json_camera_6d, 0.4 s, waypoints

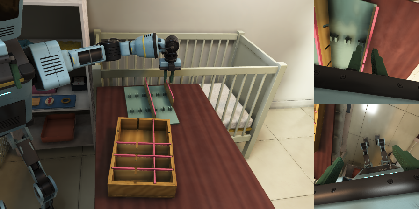R -419 -36 631, -7 81 58, -75 34 -57, 110. L 61 -133 1358, -7 82 57, 98 -4 17, 22. Base. Camera 772, 7 -81 -58
{"right": {"position": [-0.419, -0.036, 0.631], "rotation": [0.657, 0.476, -0.585, -0.750, 0.338, -0.568], "gripper": 0.110}, "left": {"position": [0.061, -0.133, 1.358], "rotation": [-0.162, -0.571, 0.805, 0.984, -0.038, 0.171], "gripper": 0.022}, "base": [0.000, 0.000, 0.000]}

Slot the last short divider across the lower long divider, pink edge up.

{"right": {"position": [-0.419, -0.036, 0.631], "rotation": [0.657, 0.476, -0.585, -0.750, 0.338, -0.568], "gripper": 0.110}, "left": {"position": [0.063, -0.133, 1.363], "rotation": [-0.188, -0.578, 0.794, 0.980, -0.056, 0.191], "gripper": 0.022}, "base": [0.000, 0.000, 0.000]}
